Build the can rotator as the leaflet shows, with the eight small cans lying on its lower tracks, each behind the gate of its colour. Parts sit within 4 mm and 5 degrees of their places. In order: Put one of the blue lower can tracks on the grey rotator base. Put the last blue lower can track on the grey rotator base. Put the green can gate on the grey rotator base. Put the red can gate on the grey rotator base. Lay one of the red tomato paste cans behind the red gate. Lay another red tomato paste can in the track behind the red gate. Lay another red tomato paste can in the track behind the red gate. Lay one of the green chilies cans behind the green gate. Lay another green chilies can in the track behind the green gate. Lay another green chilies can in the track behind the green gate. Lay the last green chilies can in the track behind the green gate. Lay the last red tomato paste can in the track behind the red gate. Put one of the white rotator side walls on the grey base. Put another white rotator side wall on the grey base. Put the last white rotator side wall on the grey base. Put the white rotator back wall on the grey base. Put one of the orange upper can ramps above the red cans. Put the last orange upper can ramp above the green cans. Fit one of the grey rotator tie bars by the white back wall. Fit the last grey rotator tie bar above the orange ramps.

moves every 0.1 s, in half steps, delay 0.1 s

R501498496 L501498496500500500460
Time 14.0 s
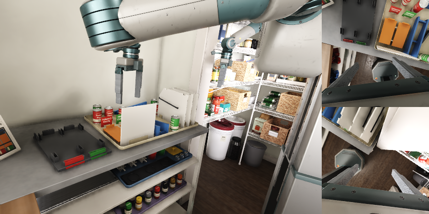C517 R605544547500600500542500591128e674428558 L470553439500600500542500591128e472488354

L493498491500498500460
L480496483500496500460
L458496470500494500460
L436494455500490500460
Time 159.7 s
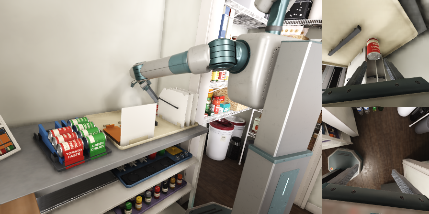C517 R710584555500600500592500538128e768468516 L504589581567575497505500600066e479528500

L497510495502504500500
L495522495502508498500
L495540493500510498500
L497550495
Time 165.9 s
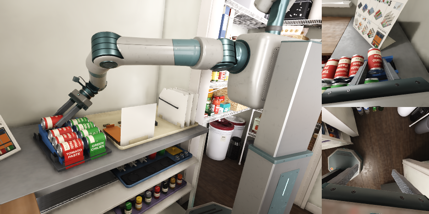C517 R709584555500600500592500538128e768468516 L387590444442567454430486570053e456503407

hold
hold
L502496500
hold
hold
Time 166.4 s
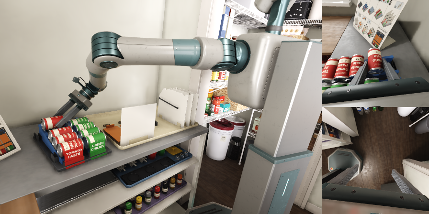C517 R710584555500600500592500538128e768468516 L387590443442567454430486570053e456503406

L504494503500500502500
hold
hold
hold
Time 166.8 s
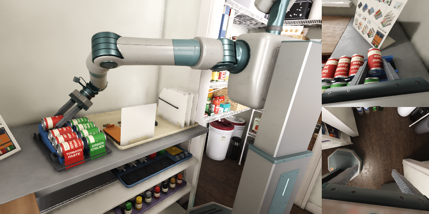C517 R709584555500600500592500538128e768468516 L387590444441567454430486570053e456503407

L502504498
L503512496500498502500
L503520496
L503524496
L502522498500500500500
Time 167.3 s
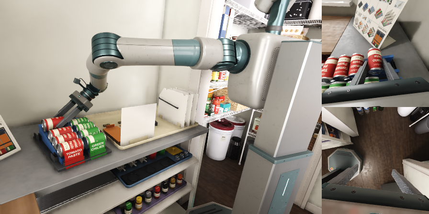C517 R710584555500600500592500538128e768468516 L387592444441566454429486569053e456504408

L502516498
L502508498
hold
hold
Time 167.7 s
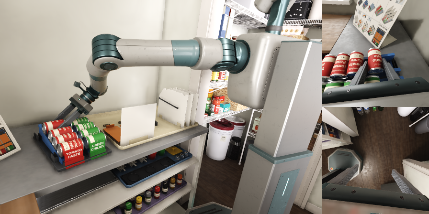C517 R710584555500600500592500538128e768468516 L387595444441566454429486569053e456505409

L502502498500500500510
L502502498500500500508
hold
hold
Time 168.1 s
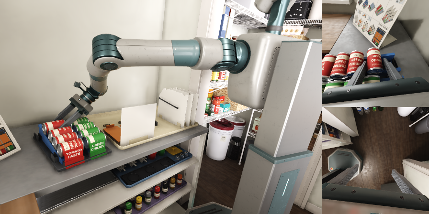C517 R710584555500600500592500538128e768468516 L387595444441566454429486569061e456505409

L500490498
L500476498
L500460500
L502448500
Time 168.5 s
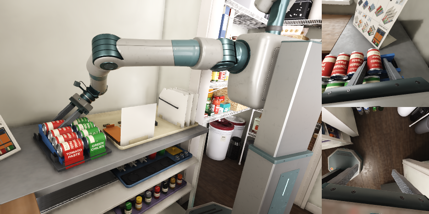C517 R710584555500600500592500538128e768468516 L387593443441566454429486569061e456505408

L504448501
L508454501498500498500
L521466511499502496500
L537474525497506492500
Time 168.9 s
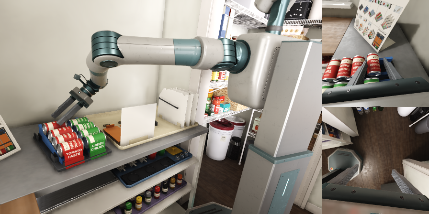C517 R710584555500600500592500538128e768468516 L388585444442567454429487569061e457502405

L562478545496512487500
L584476560493518479500
L603474573492524473467
L613474576491530466500
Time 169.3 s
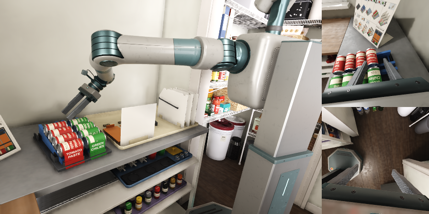C517 R710584555500600500592500538128e768468516 L398582452444570456434494575061e457502405

L616474581489534462500
Re500504500 L616474581489538460500e492494529
L616472581490542458500
L620468581492546456500
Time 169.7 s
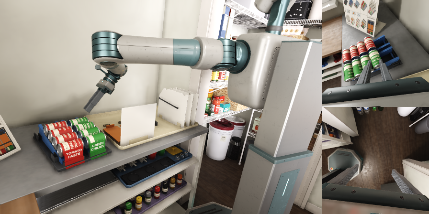C517 R710584555500600500592500538128e768468516 L419577467452580463453513587028e456501409

L624464584492550454500
L620462579494552457500
L618458579496554457500
L616456579498556457500
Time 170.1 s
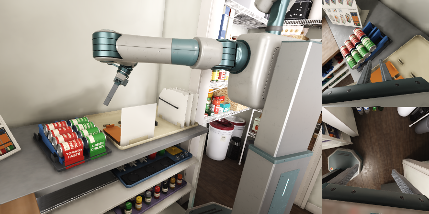C517 R710584555500600500592500538128e768468516 L439571481464589472486524596028e454500415

L616454579500556460500
L616456579501556462500
L616456579505556464500e492486557
L618460581507556467500e491486561
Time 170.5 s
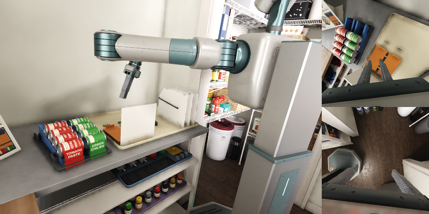C517 R710584555500600500592500538128e768468516 L459564494477596483523523595028e453499424

L618464581506554469500e493488568
L620470581508552471500e496492574
L618472581510550473500e501494581
L618476581511546477500e502492585
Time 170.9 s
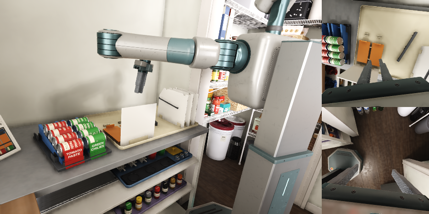C517 R710584555500600500592500538128e768468516 L476559506488599491551514585028e452497432

L618478581511542479500
L618480583510536483500
L618482581508528487500
L616486581505518493500
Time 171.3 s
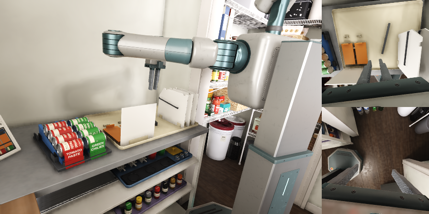C517 R710584555500600500592500538128e768468516 L496555521498600498571503570028e453496448

L614490579e528492629
L614492579
L609496576502500498500
L599500568
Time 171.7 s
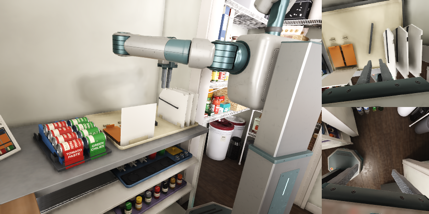C517 R710584555500600500592500538128e768468516 L515554534500600499575501566028e457495470

L579506554
L556512536
L531512521
hold
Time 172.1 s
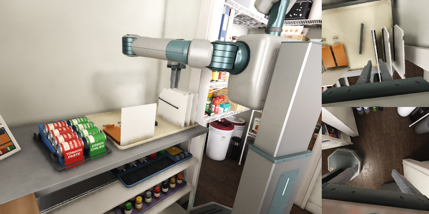C517 R710584555500600500592500538128e768468516 L529555544500600500575500566028e464496487

L504502501
hold
hold
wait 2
L497500495
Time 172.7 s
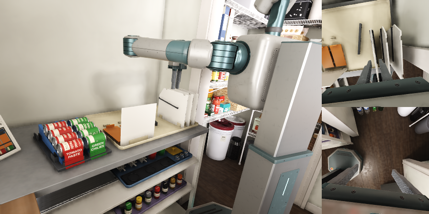C517 R710584555500600500592500538128e768468516 L530556544500600500575500566028e465496489

hold
L497500495
L497500495
hold
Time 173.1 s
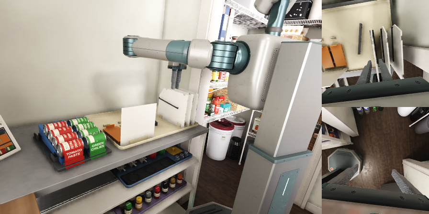C517 R710584555500600500592500538128e768468516 L529556544500600500575500566028e465496488

hold
hold
L500512500
L502526500
L502544500
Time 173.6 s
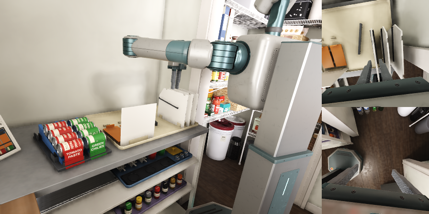C517 R710584555500600500592500538128e768468516 L529556544500600500575500566028e465497488

L500552500
L500548498
L499538496
L499522496
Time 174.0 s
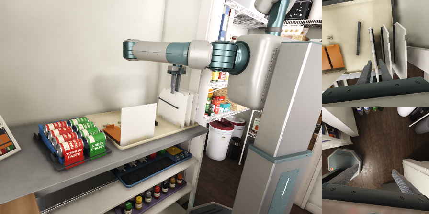C517 R710584555500600500592500538128e768468516 L530565545500600500575500566028e465502488

L498510498500500500500
hold
L500498498500500500472
hold
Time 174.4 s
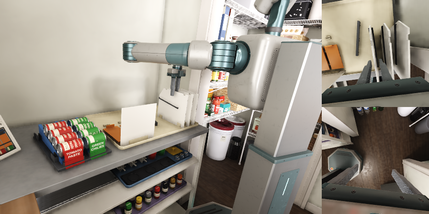C517 R710584555500600500592500538128e768468516 L529567544500600500575500566028e465503488

hold
hold
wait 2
L498484498
L498468498
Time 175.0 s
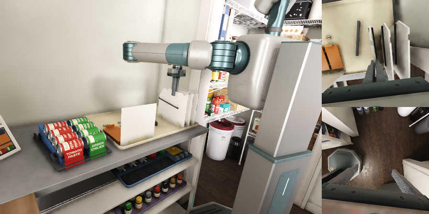C517 R710584555500600500592500538128e768468516 L530567544500600500575500566006e465503488

L498444498
L497428495500498500500
L486408488500490500500
L469398477500478500500e486440470
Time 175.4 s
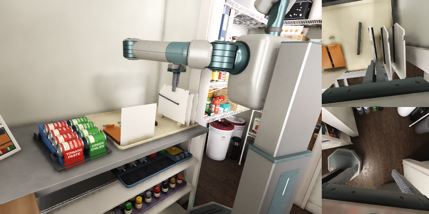C517 R710584555500600500592500538128e768468516 L529557544501600499574500567006e465498488

L441400461502468500500
L419412446502460500500
L400428436502454500500
L389444430500450500500
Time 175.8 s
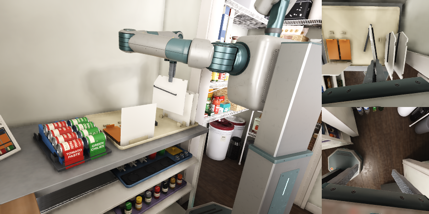C517 R710584555500600500592500538128e768468515 L517542537501600500558499582006e460490475

L383458429500446502500
L378466432500442502500e470490381
L376472434500438502500
L373476438500436500500
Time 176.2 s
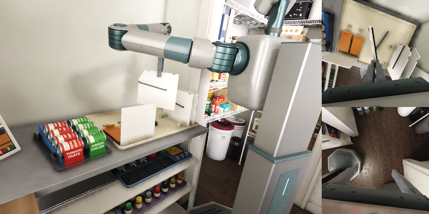C517 R710584555500600500592500538128e768468515 L500536527500600500532500595006e455489460

L371482440500434500500
L368484445500430502500
L368486449500428502500
L367486455500426502500
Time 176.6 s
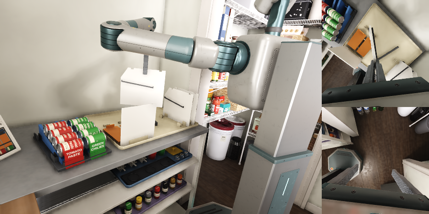C517 R710584555500600500592500538128e768468516 L475533517500600500488500599006e452490438

L366488459500426502500
L364490463500424502500
L364490463500424502500e503496466
L362492462500422502500
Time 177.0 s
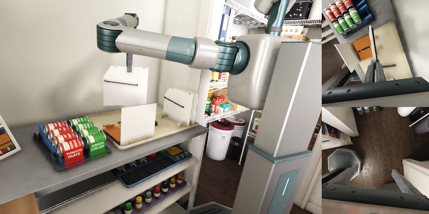C517 R710584555500600500592500538128e768468516 L455532511501600500451500587006e452491431

L364492459500422502500
L365492455502422502500
L370492447502424502500
L373494438500424502500
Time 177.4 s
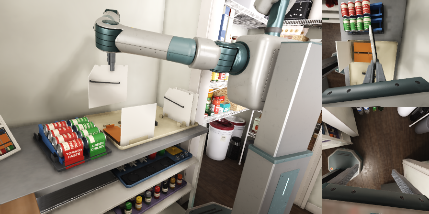C517 R710584555500600500592500538128e768469516 L432531504501600500418501557006e453491427

L381494427500424502500
L388494418500426502500
L398494405500428502500
L408494394500428502500
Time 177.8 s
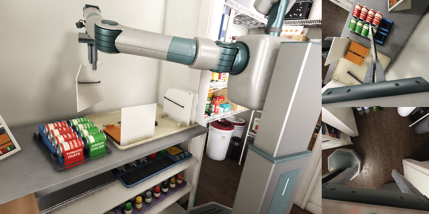C517 R709584555500600500592500538128e768469516 L411531492501600500401501516006e453492424

L419496386500430502500
L428496381500434502500
L435496376500438502500
L441496373498440502500
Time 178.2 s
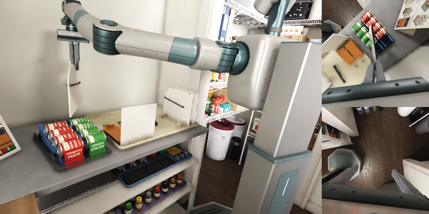C517 R709584555500600500592500538128e768469516 L396531470500600501404501471006e454493415

L446498369498444502500
L452500368498448502500
L456502369500452502500
L461504371500456500500
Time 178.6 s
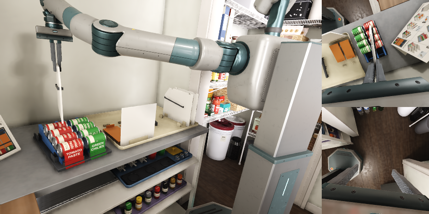C517 R709584555500600500592500538128e768469516 L386532448500600500418500443006e456494408

L469508387500464500500
L479510408500474500500
L488514442498486502500
L495516467
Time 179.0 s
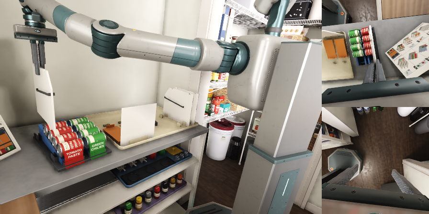C517 R709584555500600500592500538128e768469516 L381534431500600501430500429006e457495404

L500512486
L503504494500498500500
hold
hold
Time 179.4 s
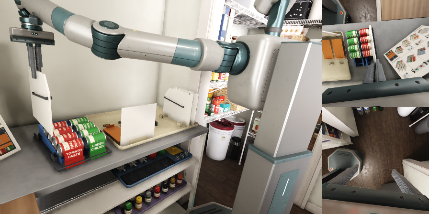C517 R709584555500600500592500538128e768469516 L381536429500600500430500428006e458495403

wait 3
L506492501
L508492501
hold
hold
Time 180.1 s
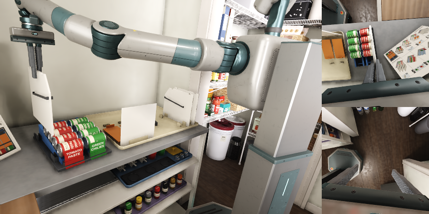C517 R709584555500600500592500538128e768469516 L381536430500600500431500428006e458495402

hold
L502498498
L503504496
L503516496
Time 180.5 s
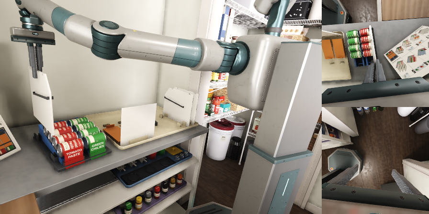C517 R709584555500600500592500538128e768469516 L381537430500600500431500428006e458495402

L505528497498500498500
L504542499
L504552499
L504560499500500500500
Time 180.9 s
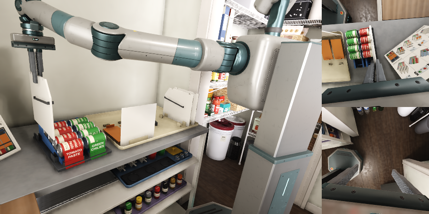C517 R709584555500600500592500538128e768469516 L382544430501600499431500428006e458496401

L506560499
L506554499
L506546501
L506536499
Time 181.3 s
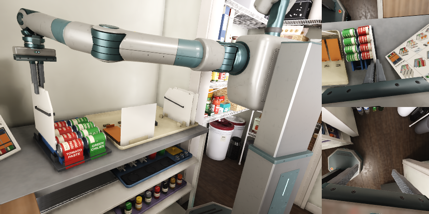C517 R709584555500600500592500538128e768469516 L382553430501600500431500428006e459498398

L506528501
L504520499
L504518499
L503518496
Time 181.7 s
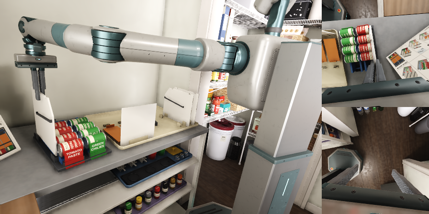C517 R709584555500600500592500538128e768469516 L382559430501600500431500428006e460498397

L504518499
L506520497
L506520497
L505514497
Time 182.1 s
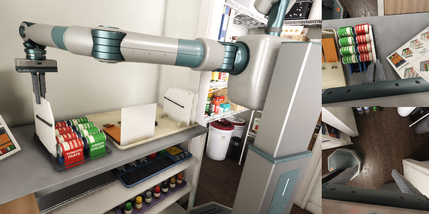C517 R709584555500600500592500538128e768469516 L382563430500600500431500428006e460498396

hold
hold
hold
L505498497500500500518
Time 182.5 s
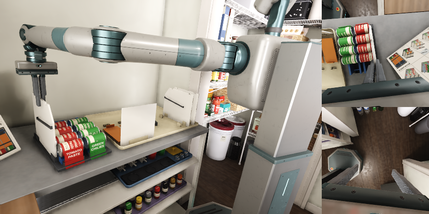C517 R709584555500600500592500538128e768469516 L382565430500600500431500428006e460499396

hold
hold
hold
L502490500
L502478500
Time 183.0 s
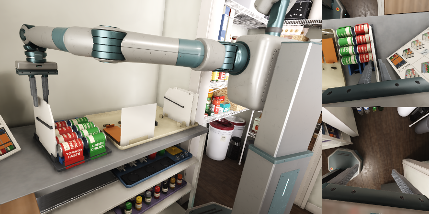C517 R709584555500600500592500538128e768469516 L383565429500600500431500428024e460499395

L502458500
L502442498
L508436503500502500500
L515438508498506500500
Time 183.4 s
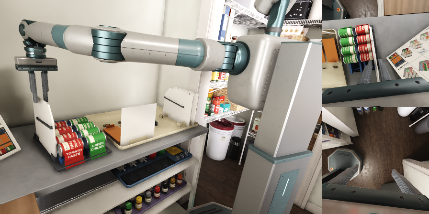C517 R709584555500600500592500538128e768469516 L382559429500600500431500428024e460498396

L533446525498514500500
L554454544500522500500
L576464561500532500504
L595474574500540500500
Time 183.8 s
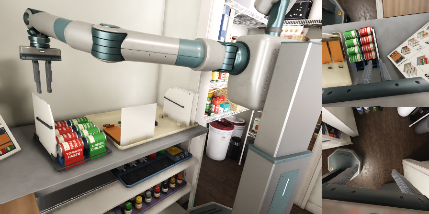C517 R709584555500600500592500538128e768469516 L387550433500600500426500433024e461497394

L605482583500548498500
L611488586502552498500
L613492589502556498500e501504492
L613496589502560498500e498506500
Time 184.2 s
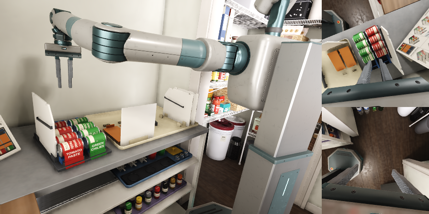C517 R710584555500600500592500538128e768469516 L403547446499600499411499454028e463497389

L613498589501564496500e495506509
L613496589501568496500e492500517
L613496587500570498500e486498526
L613496589502572498500
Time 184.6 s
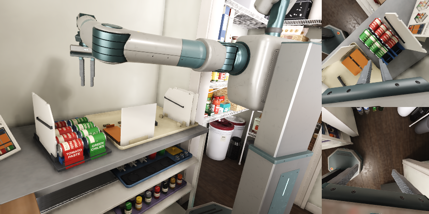C517 R710584555500600500592500538128e768469516 L421546461499600499401499488028e463498390

L613494589502574498500
L613494589501576496500
L613492587501578496500
L611492586500578498500
